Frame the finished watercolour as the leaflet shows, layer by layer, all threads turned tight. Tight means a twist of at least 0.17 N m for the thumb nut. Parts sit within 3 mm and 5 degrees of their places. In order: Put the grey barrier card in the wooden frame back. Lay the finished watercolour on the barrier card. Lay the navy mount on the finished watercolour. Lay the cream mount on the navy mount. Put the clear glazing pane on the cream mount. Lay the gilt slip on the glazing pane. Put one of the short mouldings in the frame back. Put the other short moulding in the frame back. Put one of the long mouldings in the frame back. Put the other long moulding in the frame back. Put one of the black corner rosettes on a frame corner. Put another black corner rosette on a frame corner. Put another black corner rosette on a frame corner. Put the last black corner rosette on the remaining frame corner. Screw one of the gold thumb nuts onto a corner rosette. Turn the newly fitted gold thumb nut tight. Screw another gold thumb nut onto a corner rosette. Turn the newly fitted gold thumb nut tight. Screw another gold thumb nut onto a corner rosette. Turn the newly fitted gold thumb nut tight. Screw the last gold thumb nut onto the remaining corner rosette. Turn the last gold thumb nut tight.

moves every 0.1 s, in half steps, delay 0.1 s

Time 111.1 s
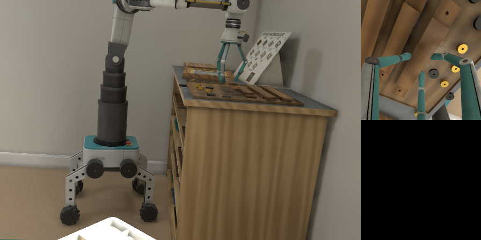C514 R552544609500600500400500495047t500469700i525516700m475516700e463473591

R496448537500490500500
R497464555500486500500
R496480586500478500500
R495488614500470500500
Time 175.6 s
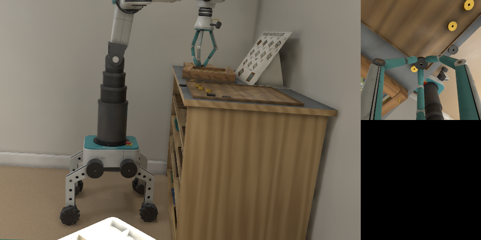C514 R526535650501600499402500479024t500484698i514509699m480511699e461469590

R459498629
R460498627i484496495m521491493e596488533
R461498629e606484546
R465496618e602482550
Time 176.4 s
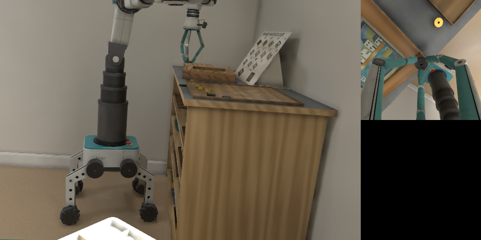C514 R515535689500600499402500479024t500484698i515510699m481511699e494465604

R494510508
R497512503
R499514501
R499510501
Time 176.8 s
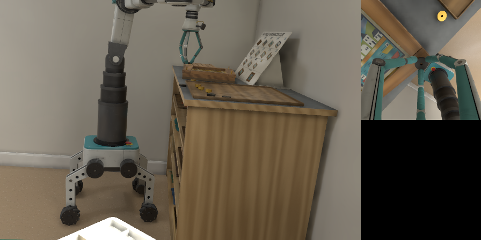C514 R514537691500600500402500479024t500484698i515510699m481511699e496466605

hold
R497502503
Rt499506498i483497494m521491492
hold
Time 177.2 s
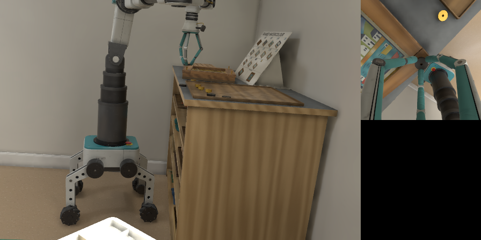C514 R514539691500600500402500479024t500484698i515510699m481511699e496466605

hold
hold
R499498499
R500498497
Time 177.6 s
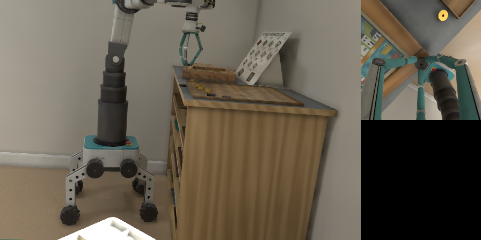C514 R514539692500600500402500479024t500484698i514510698m481511699e496466605

R500500497
R500502500
R499504501
R499504501
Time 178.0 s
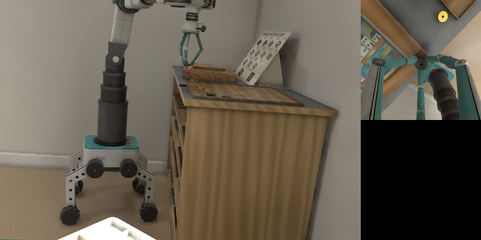C514 R514540691500600500402500479024t500484698i514510698m481511699e495467605

R497504503
R497504503
R497504503
R499504501t499506498i484497495m522491492
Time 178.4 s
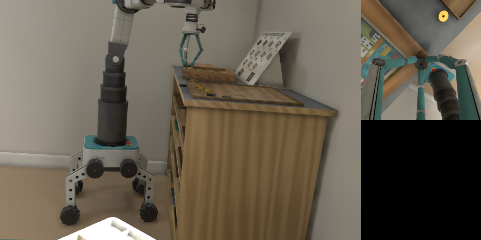C514 R514541691500600500402500479024t500484698i514510698m481511699e495467605

R497506500
R497510500
R499512501
R497512503
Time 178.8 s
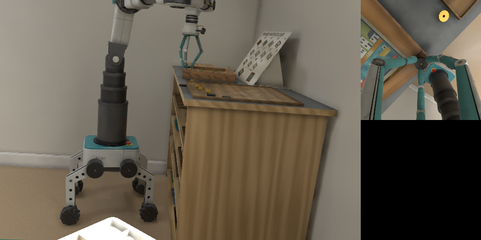C514 R514542691500600500402500479024t500484698i514510698m481511699e495467605

R497512503
R497512503
R499512501
R499512501
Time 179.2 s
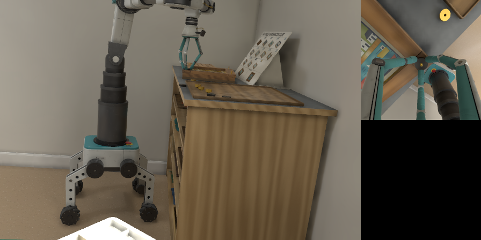C514 R514544691500600500402500479024t500484698i515510698m481511699e495468605

R499498501
hold
hold
hold
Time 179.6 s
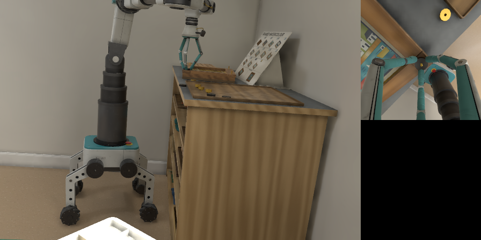C514 R514544691500600500402500479024t500484698i515510698m481511698e495468605

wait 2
Rt499505499i487498497m517493495
Rt500502500i496499499m506498499
Rt500499500i501500500m499500500
R499498501t500499500i501501500m499501500
Rt500498500i501502500m498501500
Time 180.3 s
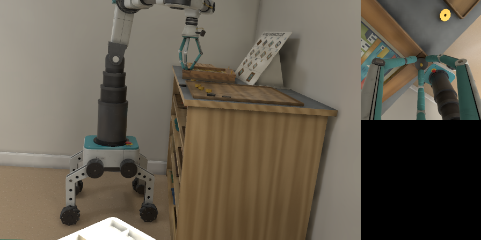C514 R514544691500600500402500479027t500483698i516510699m480512699e495468605

Rt500497500i501502500m498501500
Rt500493500i506504500m495503500
Rt500491500i508504500m492504500
Rt500493501i507503501m492504501
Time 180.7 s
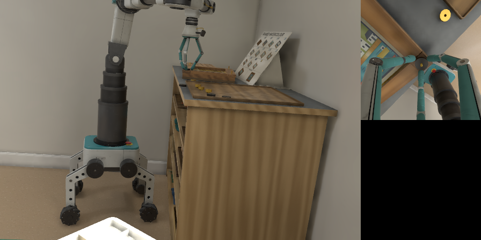C514 R514544691500600500402500479040t500475698i522514699m475515698e495468605

Rt500496501m493503501
R497496503t500498501
R497480503m496502501
R499462501t500498500
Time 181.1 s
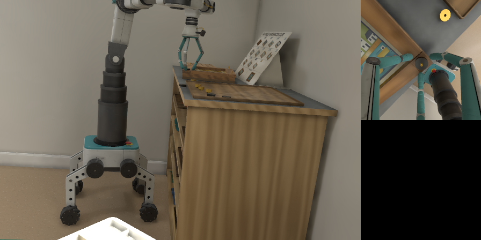C514 R514544691500600500402500479049t500472699i525515700m470517699e495468605

R499450499t500499500m502499500
R497454494m505497500
R499466490m506497500
R501478480
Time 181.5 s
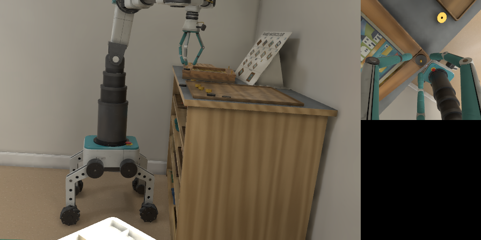C514 R514537690500600500402500479048t500470699i525515700m471516700e495467604

R506486454
R510492423
R515496393
R517498375
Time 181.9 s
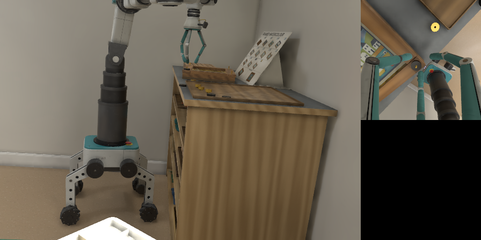C514 R516535682500600500402500479046t500470700i525515700m474515700e487467600

R520498369
R519498368
R519498368
R520498366e396512479
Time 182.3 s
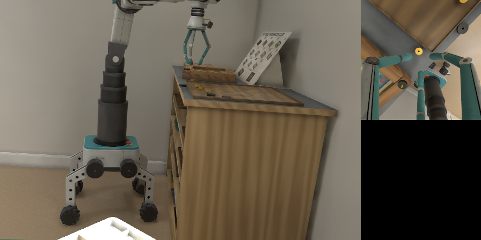C514 R519535659500600501402500479046t500470700i525515700m474515700e466469591

R520498366e407514485
R522496368e424516492
R519498368
R519498368
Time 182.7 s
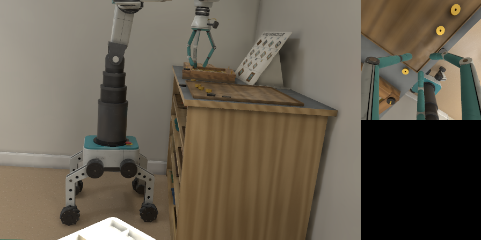C514 R523535637500600501402500479046t500470700i525515700m474515700e449471589

R520498366
R520496366e466504499
R522496368e477504499
R519496368e490504501
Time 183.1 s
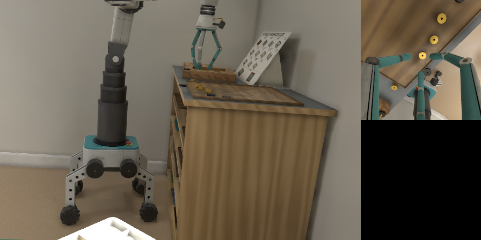C514 R526535614500600501402500479046t500470700i525515700m474515700e442471588

R519498368
R519498368
R522498371
R519502376e521500499
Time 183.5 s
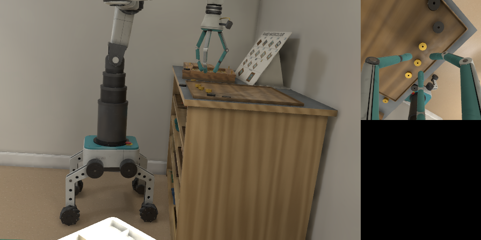C514 R530535591500600501402500479046t500470700i525515700m474515700e440471588

R515516399
R510530423
R505546452
R502554470
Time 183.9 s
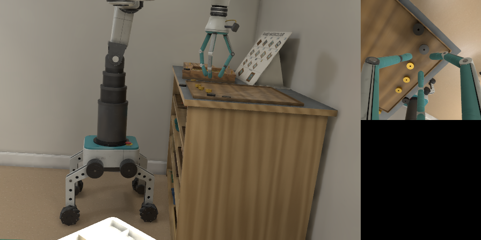C514 R533539574500600501402500479046t500470700i525515700m474515700e444471588

R502546487
R499532496
R499514501
R497504503
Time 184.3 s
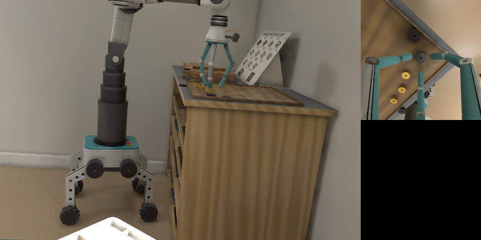C514 R533547571500600500402500479046t500470700i525515700m474515700e445471588

hold
hold
hold
R497508503
R496520501
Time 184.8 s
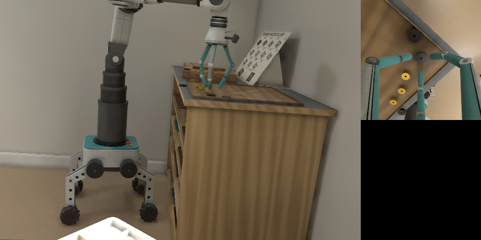C514 R533547571500600500402500479046t500470700i525515700m474515700e444471588

R496530501
R497532500
R499526501
R499518501
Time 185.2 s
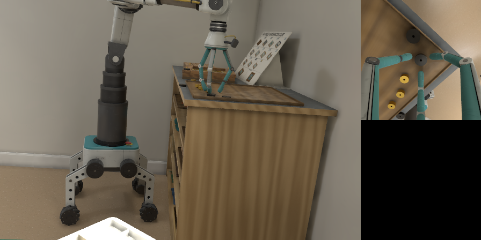C514 R533552571500600500402500479046t500470700i525515700m474515700e445471588

R497508503
hold
hold
hold
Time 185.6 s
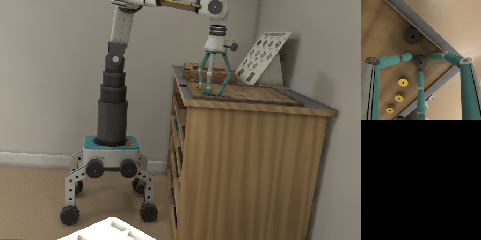C514 R533554571500600500402500479046t500470700i525515700m475515700e445471588

hold
Rt500505500i496497500m504497500
hold
Rt500505500i496497500m505497500
Rt500505500i496498500m505498500
Rt500505500i496498500m504498500
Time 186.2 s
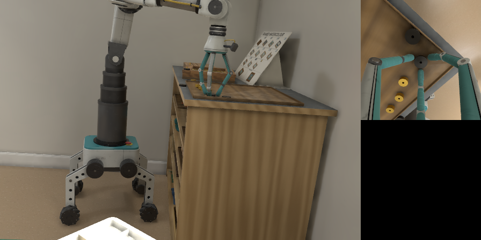C514 R533554571500600500402500479036t500476699i522512700m478512700e445471588

Rt500505500i496498500m504498500
Rt500505500i496498500m504497500
Rt500505500i496497500m504497500
Rt500502499i497498499m503498499
Rt500507497i490494496m509495496
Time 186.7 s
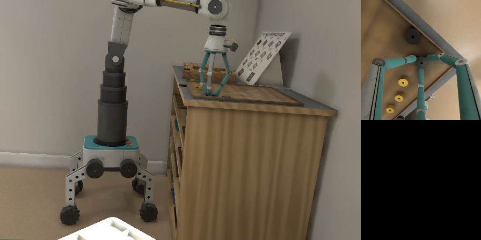C514 R533554571500600500402500479028t500481700i518511700m482510700e445471588

Rt500512496i484491494m516491494
Rt500514495i482490493m518490493
R497488503t500513496m517491494
R497472503i482489493e503506500
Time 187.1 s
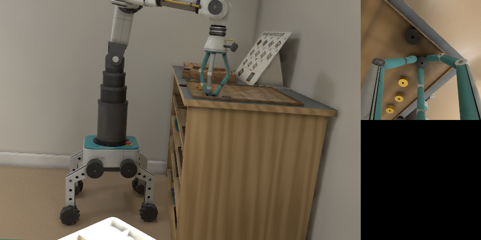C514 R533554571500600500402500479025t500483699i517510699m483509699e445471588

R497448503m517491494e503506500
R498420504e506504500
R500412508
R502418514
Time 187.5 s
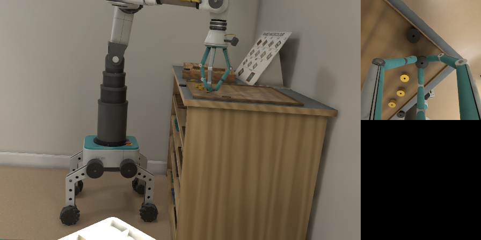C514 R533548571500600500402500479025t500483699i517511699m483509699e444471588

R505440528
R510460540
R517476566m518492494
R526486596
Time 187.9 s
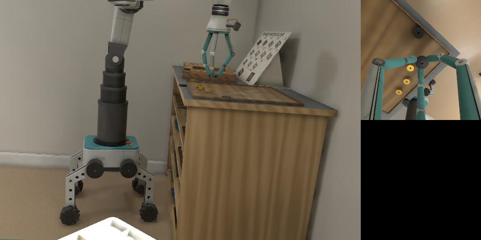C514 R534537575500600500402500479025t500483699i517511699m483509699e445471588

R533492620
R536496633
R536496636
R536496636
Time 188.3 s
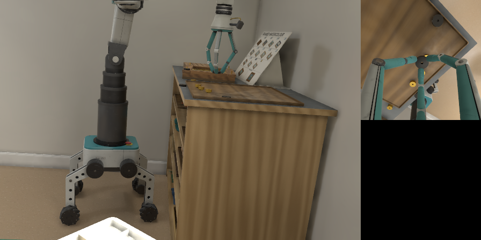C514 R540535592500600499402500479025t500483699i518510699m484510699e450470589

R538498634
R538498634
R538498634
R538496634
